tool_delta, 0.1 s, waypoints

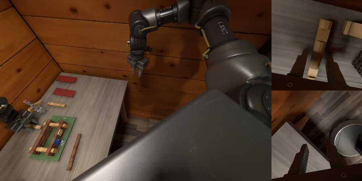R 9 493 475, 0 100 0, 78 0 -62, 36. L -641 686 213, -1 100 -1, 19 1 98, 36. Base. Camera 1500, 0 82 57, 100 0 0

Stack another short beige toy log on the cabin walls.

R500500500500500501500 L500500500499499500477 B500500500
